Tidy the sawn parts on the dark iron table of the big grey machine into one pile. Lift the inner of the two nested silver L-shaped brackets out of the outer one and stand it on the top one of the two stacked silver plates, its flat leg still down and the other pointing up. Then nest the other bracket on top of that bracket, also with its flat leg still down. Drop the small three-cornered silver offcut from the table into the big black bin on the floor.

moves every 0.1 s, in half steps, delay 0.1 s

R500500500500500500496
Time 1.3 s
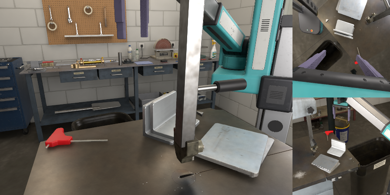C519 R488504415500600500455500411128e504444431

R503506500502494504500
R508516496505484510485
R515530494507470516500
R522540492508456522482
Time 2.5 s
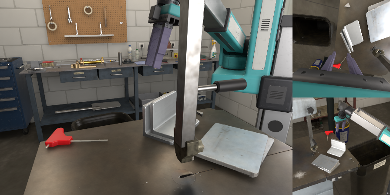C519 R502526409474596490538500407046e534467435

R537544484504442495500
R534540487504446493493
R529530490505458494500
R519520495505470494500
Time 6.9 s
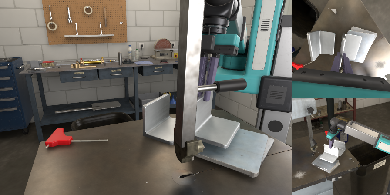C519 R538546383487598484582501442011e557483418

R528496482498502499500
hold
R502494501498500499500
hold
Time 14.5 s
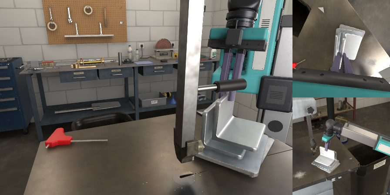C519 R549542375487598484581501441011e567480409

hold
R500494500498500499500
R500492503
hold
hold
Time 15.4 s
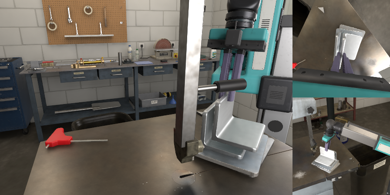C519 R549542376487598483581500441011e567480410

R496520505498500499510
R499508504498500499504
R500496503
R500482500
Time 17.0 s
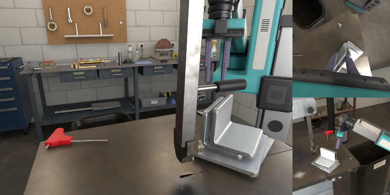C519 R549536399496598481597500478033e563475433

R501540561510464501505
R501546558511464499500
R500550555513464500505
R500552555514464502500
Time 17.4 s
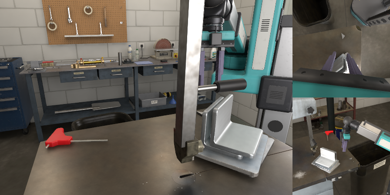C519 R549544412501599487600500504044e561482442

R499552554513466503505
R499548551512468502500
R498544548510470503500
R499532536507478504500
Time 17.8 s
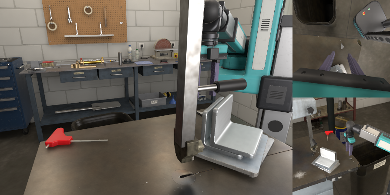C519 R549557424501600497595500532054e561491447

R499520523506486502500
R498510512504492501500
R499504504
hold
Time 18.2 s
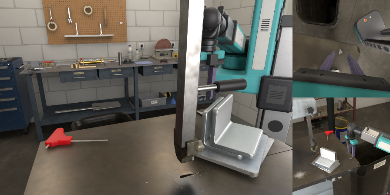C519 R549561429500600500591500541054e562496449

hold
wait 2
R500520497500502500492
R501540496500506500490
R500550497
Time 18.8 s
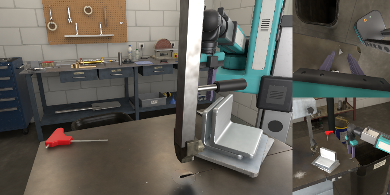C519 R549562428500600500591500541054e562497449

R500548500
R500538500
R500530500
R500518500
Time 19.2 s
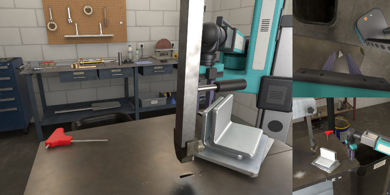C519 R549573428500600501592500539044e562505449

R500508500
hold
R500500500500500500460
R500500500500500500460
R500500500500500500460
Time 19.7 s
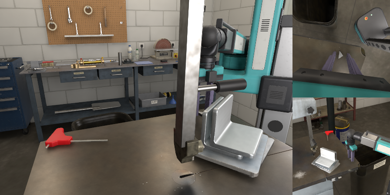C519 R549574428500600500592500539044e562507449

hold
R500500500500500500476
hold
R499496502
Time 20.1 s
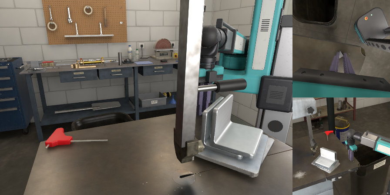C519 R549574428500600500592500539017e562507449

R497476503
R492456506
R468452523
R441460542
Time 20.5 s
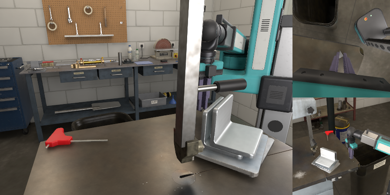C519 R548568429500600500592500539017e562503449

R422478555
R414492561
R412500564
R411502566
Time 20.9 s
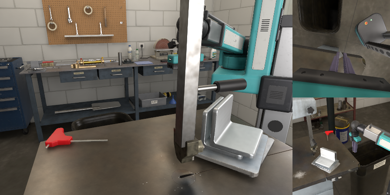C519 R534564439500600500592500539017e549499458

R411508566
R412514564
R413520563
R414526561
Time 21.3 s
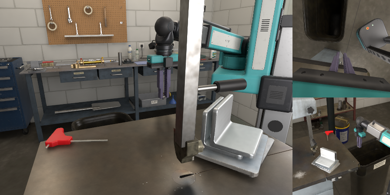C519 R513567454501600500592499539017e533500469

R414534561
R416540560
R420546558
R422552555
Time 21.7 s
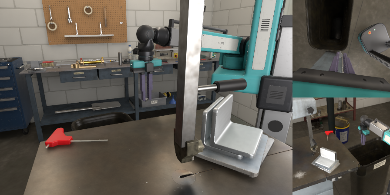C519 R495574467501600500592499539017e517506479

R424554556
R424556556
R424556556
R424556553
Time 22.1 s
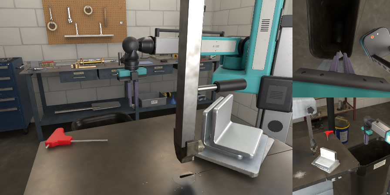C519 R481584477500600500592500539017e503516489

R424554553
R424554556
R424556556
R425556555
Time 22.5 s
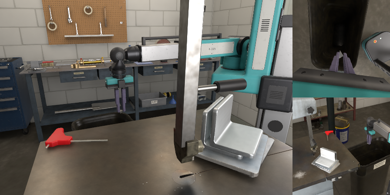C519 R463598491500600500592499539017e488526498

R428552552
R434546547
R451536537
R468524523
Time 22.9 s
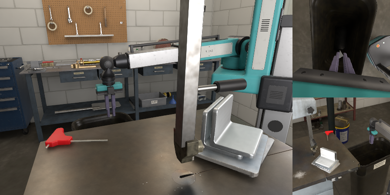C519 R448609501500600500592500539017e473535507

R485510511
R495504503
hold
hold
hold
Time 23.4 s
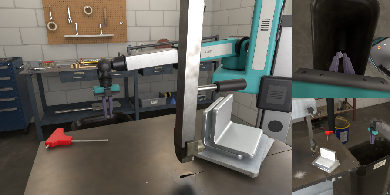C519 R445611503500600500592500539017e469538510

hold
hold
hold
R501500498
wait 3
R500500500498500499540
R500500500498500499540
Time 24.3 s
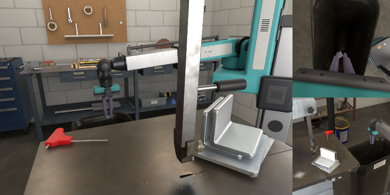C519 R445611503500600500592500539017e469538509

R499500502500500500540
R500500500500500500535
hold
R500500500
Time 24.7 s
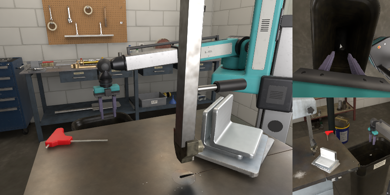C519 R445611503500600500592500539057e469538510

R499490502
R500474500
R500454500
R500436500
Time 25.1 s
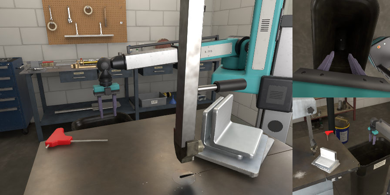C519 R445609503500600500592500538060e469536510

R500426500
R500428500
R500442500
R500458500
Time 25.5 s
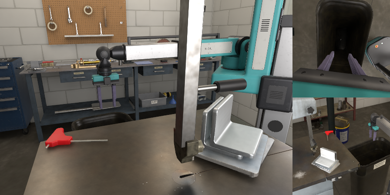C519 R445596503500600500592500539060e469524510

R500476500
hold
hold
hold
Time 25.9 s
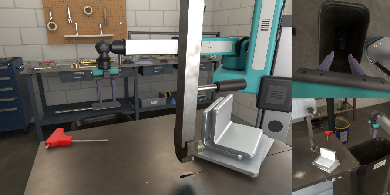C519 R445588503500600500592500539060e469519510

hold
hold
hold
hold
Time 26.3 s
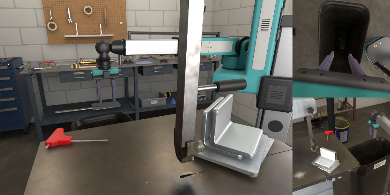C519 R445588503500600500592500539060e469519510

hold
hold
hold
hold
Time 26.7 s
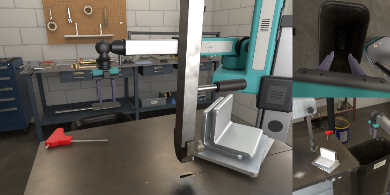C519 R445588503500600500592500539060e469519510

done
